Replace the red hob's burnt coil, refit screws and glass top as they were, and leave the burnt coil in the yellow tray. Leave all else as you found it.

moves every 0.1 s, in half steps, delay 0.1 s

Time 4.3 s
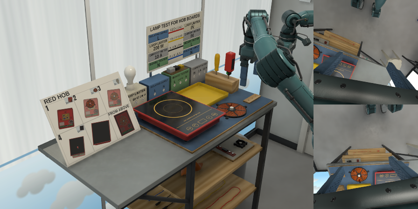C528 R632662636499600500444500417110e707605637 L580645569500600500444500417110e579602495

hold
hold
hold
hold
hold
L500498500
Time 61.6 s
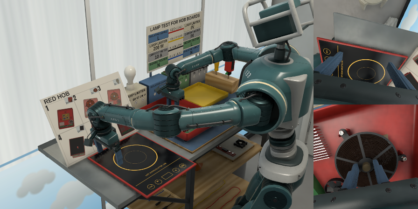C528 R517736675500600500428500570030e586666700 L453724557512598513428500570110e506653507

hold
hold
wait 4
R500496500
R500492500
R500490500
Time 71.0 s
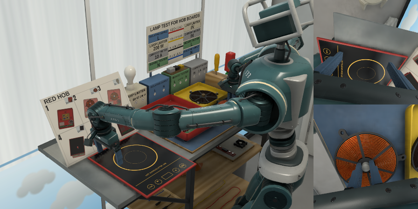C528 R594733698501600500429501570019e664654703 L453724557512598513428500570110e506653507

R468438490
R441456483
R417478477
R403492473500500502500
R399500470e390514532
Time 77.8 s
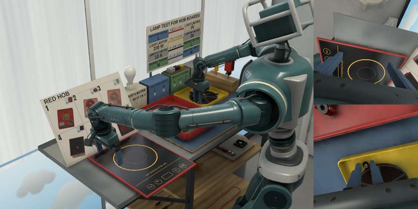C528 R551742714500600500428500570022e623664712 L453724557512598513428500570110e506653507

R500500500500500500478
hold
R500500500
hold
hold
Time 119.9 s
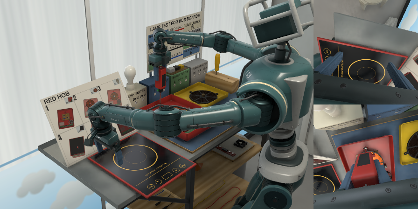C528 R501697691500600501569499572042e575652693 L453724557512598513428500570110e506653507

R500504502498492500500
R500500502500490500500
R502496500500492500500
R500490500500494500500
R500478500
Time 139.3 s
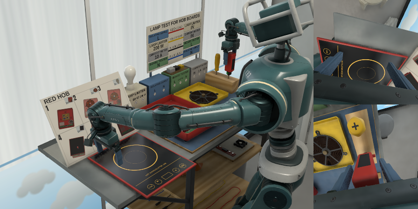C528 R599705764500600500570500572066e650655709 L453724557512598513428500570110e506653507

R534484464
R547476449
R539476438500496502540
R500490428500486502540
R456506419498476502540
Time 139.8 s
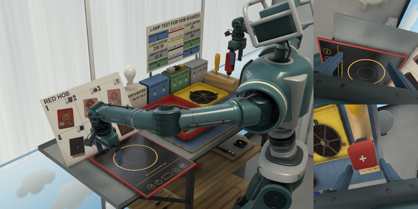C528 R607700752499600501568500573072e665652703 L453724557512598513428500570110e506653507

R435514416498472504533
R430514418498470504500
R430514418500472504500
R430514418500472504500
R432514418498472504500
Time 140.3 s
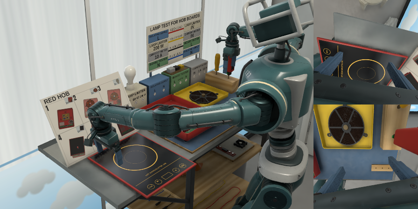C528 R590704730497600500547501588109e661653705 L453724557512598513428500570110e506653507

R432514418498472504500
R430514418500472504500
R432514418500472504500
R432512418498472504500
R433510416498472504500e433512518
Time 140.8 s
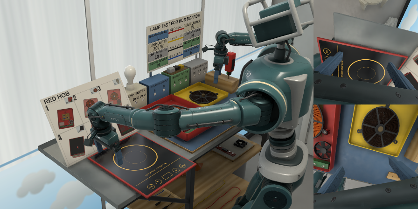C528 R571708707494600499522503598109e648656710 L453724557512598513428500570110e506653507

R435510416500472504500e431510516
R437508416500472504500e425512512
R437508414500472504500e417516507
R437506412500472504500e414514503
R439506412500472504500
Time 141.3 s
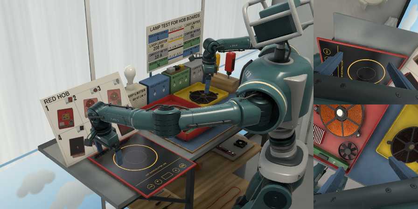C528 R552710682491600496493503600109e626660713 L453724557512598513428500570110e506653507

R439504412500470504500
R439504410498472504500
R441502411500472504500
R443502411500472504500
R441500409500472504500
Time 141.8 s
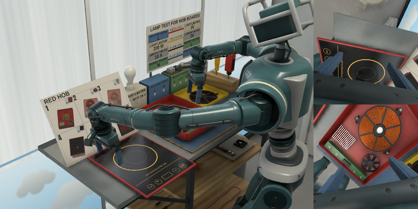C528 R536711658490599494467503594109e600664708 L453724557512598513428500570110e506653507

R441500411500472504500e410500459
R443500411500472504500
R443500409498472506500
R443500409498472504500
R443500411500472504500
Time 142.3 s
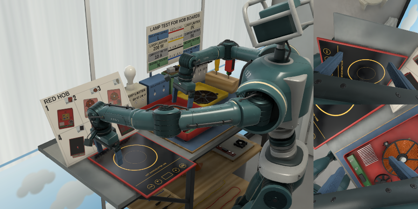C528 R522711636488599490445502584109e577664694 L453724557512598513428500570110e506653507

R443500411500472504500
R450500421500476504500
R461498438500480504500
R478498465
hold
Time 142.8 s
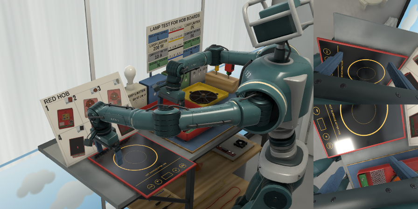C528 R509711615489599488428500570109e563664679 L453724557512598513428500570110e506653507

hold
R500500502
R500504500
R500526500
R500552500 L500504500
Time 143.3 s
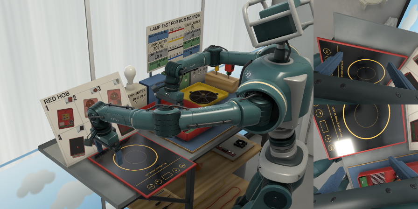C528 R509713615488599488428500570109e564665679 L453724557512598513428500570110e506653507

R500576502500498500500 L500524498
R502592500 L498550496
R502598500 L498576496500498500500
R502594498 L498588496
R500580500 L500582496e497536518
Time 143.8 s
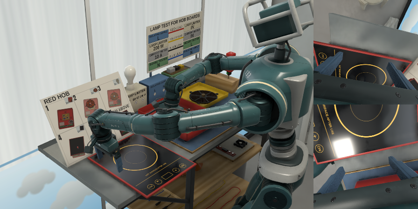C528 R509734615488599488428500569109e566677677 L453736556512598513428500569110e506661509

R500564500 L500568498e497528520
R500548500 L500552500
R498536498 L502540500
R494520494 L506520506
R491506487 L509506511
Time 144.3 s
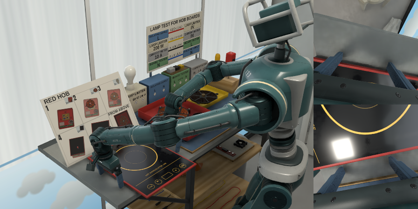C528 R509749615488599488428500569109e566682675 L454751556512598512428500569110e505666513

R487500485 L515506517
R485500485 L517506519
R483500483 L519506521
R479500479 L525506527
R479500479496500506500
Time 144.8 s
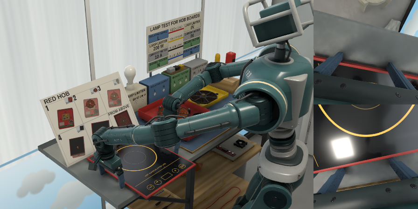C528 R507749613491599490428500569109e564682671 L454751556509599510427500568110e506666512

L524506531
hold
hold
R481486479 L524490531
R481468479 L524474531
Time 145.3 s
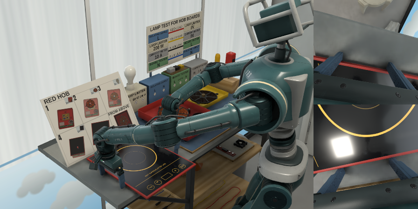C528 R507749613491599490428500569109e564682671 L455751556509599509427500568110e506665511

R479442477 L524450529
R481424477 L524434529
R481420477 L524430531e501464490
R483422479 L526432531
R489424485 L532436538
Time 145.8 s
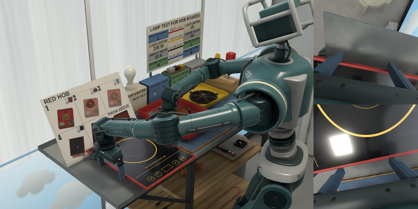C528 R507736613492599491427500568109e562675673 L454737556508599509427499568110e506657507

R500432494 L543444548
R519454513 L560464567
R534474532 L577484586
R542486540 L585494595e495490518
R544488540 L587494595
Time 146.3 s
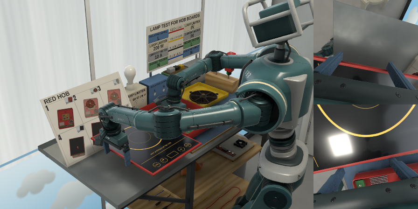C528 R517726624491599491427500569109e571671686 L465728567508599510427499568110e506653506

R546488541 L589494593507504490500
R546488541 L589496593
R544488540491502510500 L589494591
R544488540 L589494591508504492500e490496541
R544490540 L589494591e492492544
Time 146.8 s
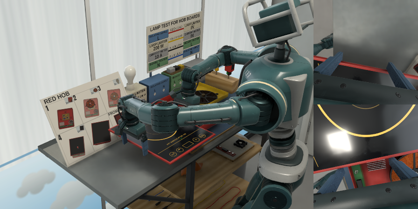C528 R534726641492599491428500569109e589670701 L481728584508599509427500569110e504651513

R544490542e580494540 L589494591
R544490542e584486537 L589494591
R542488542 L589492591
R544492540492500508500 L591494589
R542490542 L589492589
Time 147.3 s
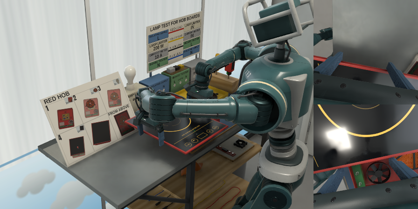C528 R550726658491599491428500570109e613667710 L497728602508599509428500569110e503649526

R538490546 L583492595
R529492552491502510500 L575494598508504492500
R509492555 L557494601
R489492557 L536492604
R469494556 L516492601e516514581
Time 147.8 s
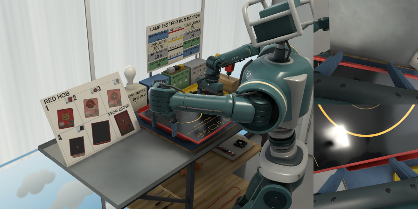C528 R560726677491599491429500570109e633662712 L506728621508599508428500570110e504652545

R455496554 L505494598e520514579
R445494549 L495494596
R441494545 L491494592510502493500
R446498533 L498500578
R455504520 L506506564
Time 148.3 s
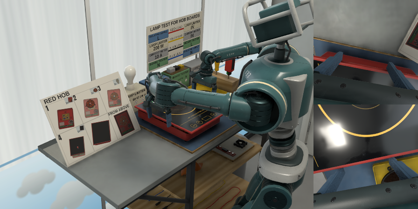C528 R553727694491599490429501570109e630663712 L499729638509599508428501570110e510656564

R466510500 L515514547
R475514487 L524516533
R479508479494500508500 L529510524
hold
L529494524
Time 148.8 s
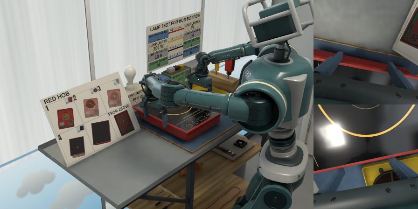C528 R550731698491599491429500570109e629664712 L496733642509599509428500570110e512660568

hold
R481492477
R481494475 L531498522
R481498473 L531502522
R481500473 L531504522
R481502475 L529504524
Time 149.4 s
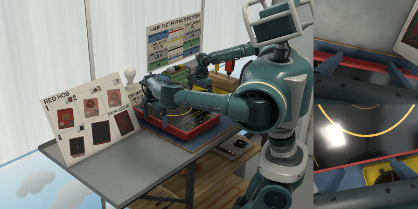C528 R550732698491599491429500570109e629665712 L496734642509599509428500570110e512661567

R479504477 L529504524
R479504477 L529504524
hold
hold
hold
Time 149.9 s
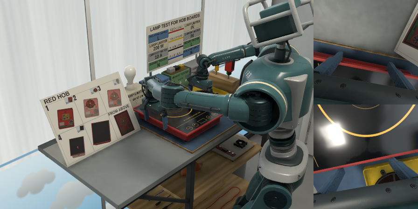C528 R551734697491599491429500570109e629665712 L496736641509599509428500570110e512662567

hold
R485496485 L521498519
R492494492 L513498513
R500494500 L506498504
R506492506 L498494496e495492490
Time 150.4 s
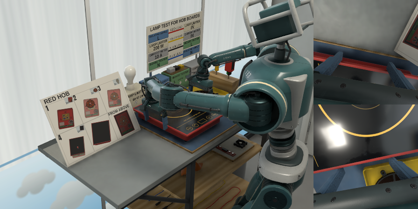C528 R551734697489599489429500570109e630665712 L497736642510599511428500570110e511662566

R508478508 L494476492
R508460506 L494452492
R506434500 L500428492
R508414494 L505410488
R517406487 L511402479e488440469
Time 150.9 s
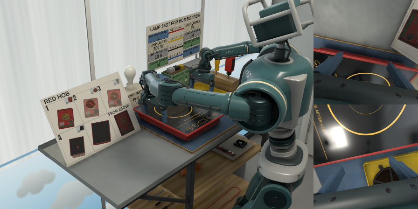C528 R553718698487598488429499570109e634661712 L497719639512599513429500570110e509654561

R523408481 L518404473e490438463
R527410477 L520408469
R529416476 L522412467
R525430477 L518424471
R519446483 L515442477
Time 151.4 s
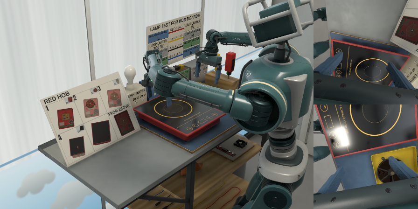C528 R560696692487598488429499570109e640656712 L502696631512598513429499570110e507640551

R511470491 L509468486
hold
hold
hold
hold
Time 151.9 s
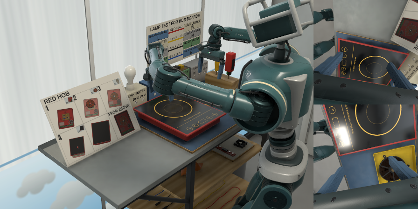C528 R561694691488598488429500570109e640655712 L502693630512598513429500570110e507638549

hold
hold
hold
hold
hold
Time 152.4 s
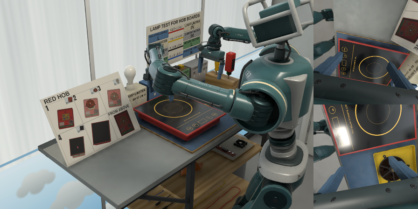C528 R561694691488599488429500570109e640655712 L502693630512598512429500570110e507638549

hold
hold
hold
hold
hold
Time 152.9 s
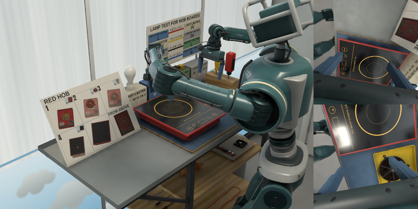C528 R561694691488599488429500570109e640655712 L502693630512598512429500570110e507638549

done
